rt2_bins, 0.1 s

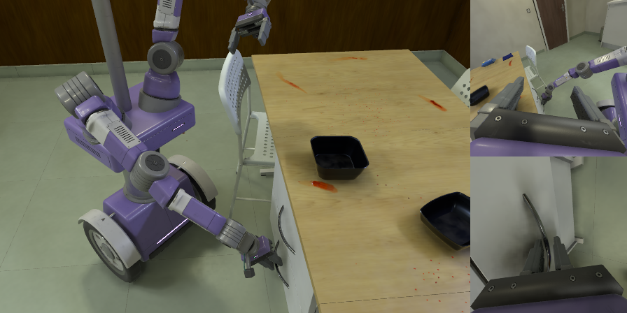R 676 -6 460, 45 45 -77, -54 -54 -64, 22. L 361 219 1045, 43 -85 -32, -87 -28 -41, 94. Camera 1024 -623 1512, -49 58 -65, 76 64 0

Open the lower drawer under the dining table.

0 129 128 128 128 128 128 254 128 128 128 128 128 128 0
